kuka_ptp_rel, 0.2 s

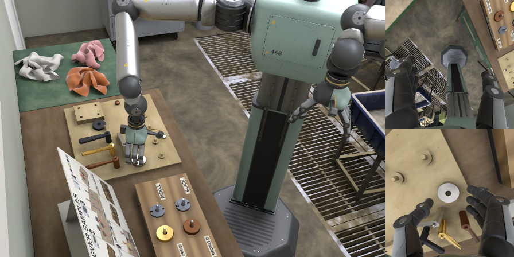R joints 83 81 -117 110 -59 -12 103, 362 -457 61, 0 0 -100, 97 22 0, 67, tips 0 -43 145, 23 42 147, 0 42 147, -23 42 146. L joints 128 33 -96 125 -83 35 -88, 395 116 428, 0 0 -100, 0 -100 0, 126, tips 0 76 145, 23 -74 147, 0 -74 147, -23 -74 147. Torso joints 881. Base. Camera 1307 -10 1160, -71 -18 -68, -31 95 6

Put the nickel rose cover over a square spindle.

R: PTP_REL {A1 -0.30, A2 -0.05, A3 -0.09, A4 -0.18, A5 0.40, A6 -0.07, A7 -0.18}
R: GRIP(67.6)
